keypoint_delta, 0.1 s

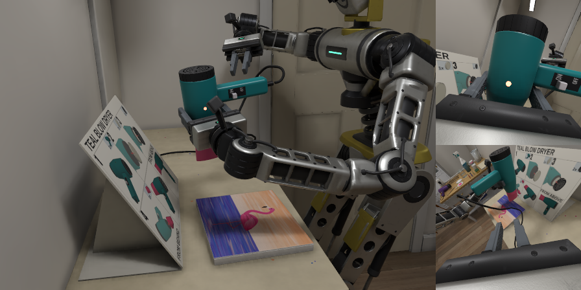R 54 136 1056, -18 57 -80, -93 15 32, 24. L -46 191 822, -40 -26 88, 92 -11 38, 77. Base. Camera 1248, -1 32 95, 100 4 0

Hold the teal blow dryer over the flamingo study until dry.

R500500500 L529493520477515498500513498
